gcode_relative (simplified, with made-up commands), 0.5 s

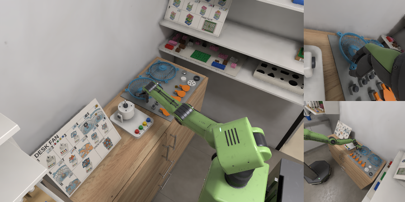R 621 -577 852, -1 -1 -100, 57 -82 0, 24, tips 15 26 125, 24 65 126, 6 65 126, -10 40 66. Base. Camera 153 406 2041, 27 -61 -74, -91 -41 1

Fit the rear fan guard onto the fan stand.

G91 G1 X0.0 Y0.0 Z0.0 A0.0 B0.0 C0.0 S7.3
M100 (thumb) 2.8 21.9 -7.8
M100 (index) -1.8 -8.3 -3.2
M100 (middle) -0.6 -7.6 -3.9
M100 (ring) 0.0 0.1 -3.3
